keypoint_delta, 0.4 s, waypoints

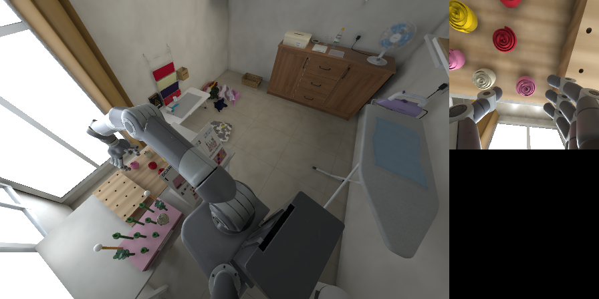R -586 808 481, 1 100 0, -45 0 -89, 80, tips 0 -53 176, 30 50 178, 0 51 178, -30 51 178. Base. Camera 1695, 0 82 57, 100 0 0

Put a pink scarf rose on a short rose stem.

R500518500495499498499499506t500499501i500500500m500500500r500500500 B500500500
